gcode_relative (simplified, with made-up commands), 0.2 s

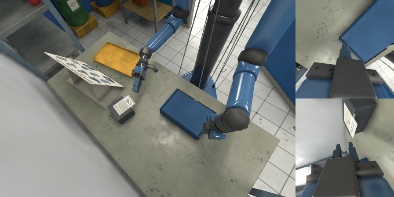R 548 -201 129, 92 28 -28, -27 -8 -96, 26. L 558 219 125, 8 -18 -98, -87 -49 1, 0. Base. Camera 779 145 820, -29 -33 -90, -56 82 -13

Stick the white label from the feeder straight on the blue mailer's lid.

T1 G91 G1 X8.9 Y-4.0 Z-15.2
